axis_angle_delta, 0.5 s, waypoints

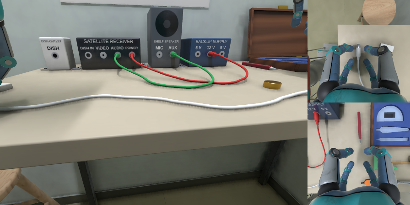R 492 -356 107, 45 4 -89, -57 -76 -32, 38, tips 0 -26 123, 26 0 123, 0 26 123, -26 0 123. L 315 203 36, -3 45 -89, 64 70 32, 38, tips 0 26 123, 26 0 123, 0 -26 123, -26 0 123. Base. Head -3 23. Camera 173 -5 70, 92 -5 -39, -5 -100 0

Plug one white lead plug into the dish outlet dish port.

right position: 0.0 0.0 0.0; gripper: 3.9; thumb: 0.0 0.0 0.0; index: 0.0 0.0 0.0; middle: 0.0 0.1 0.0; ring: 0.0 0.0 0.0
left position: -0.1 -0.4 -0.7; rotation: 0.04 0.74 -0.67 0.7; gripper: 2.2; thumb: 0.0 -0.8 -0.1; index: -0.8 0.0 -0.1; middle: 0.0 1.0 -0.2; ring: 1.0 0.0 -0.2
base: 0.0 0.0 0.0
